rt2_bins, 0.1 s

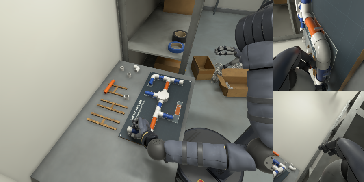R 258 -102 151, 61 61 -50, 36 35 86, 96, tips 15 -12 123, 21 106 124, 4 106 125, -13 107 122, -28 104 102. L 280 512 25, 68 41 -61, -52 86 0, 14, tips 15 -26 124, 16 -66 125, 7 -45 63, -10 -43 56, -22 -42 51. Camera -36 718 700, 54 -41 -73, -61 -79 -1

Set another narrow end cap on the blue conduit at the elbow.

0 128 128 128 128 128 128 0 128 128 128 128 128 128 128 128 128 128 128 128 128 128 128 128 128 128 128 128 128 207 128 128 128 128 128 128 128 128 128 128 128 128 128 128 128
